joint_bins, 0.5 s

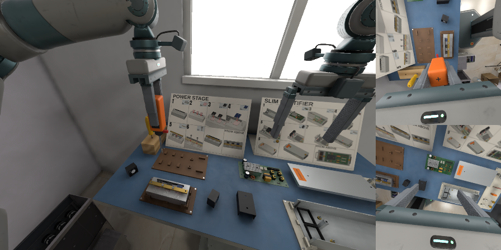R joints 133 49 -101 112 -56 100 -117, 473 -262 273, 0 0 -100, 0 -100 0, 128. L joints 130 37 -94 108 127 -99 -17, 472 158 295, -1 -1 -100, -100 0 1, 42. Torso joints 584. Base. Camera 143 13 482, 84 13 -53, 15 -99 0

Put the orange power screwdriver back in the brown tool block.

128 128 128 128 128 128 128 255 117 110 106 35 103 112 41 63 128 128 128 128
